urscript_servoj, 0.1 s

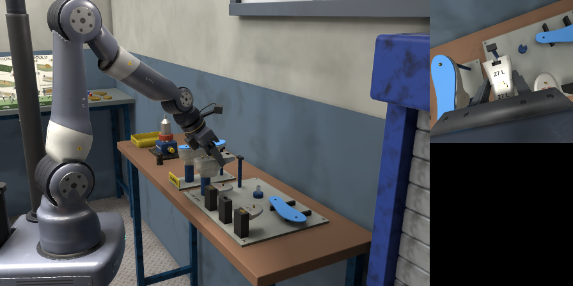R joints -35 14 110 -15 24 23, 436 231 975, 50 21 -84, 40 -92 0, 49. Torso joints 459. Base. Camera 367 -964 1389, 5 96 -29, 100 -5 0
servoj([-0.6049, 0.2436, 1.9189, -0.2611, 0.4269, 0.4024])
rq_move(142)
set_torso([0.459])
set_base([0.000, 0.000, 0.0000])

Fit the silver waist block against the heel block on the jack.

servoj([-0.6055, 0.2517, 1.9313, -0.2705, 0.4114, 0.4147])
rq_move(165)
set_base([0.000, 0.000, 0.0001])
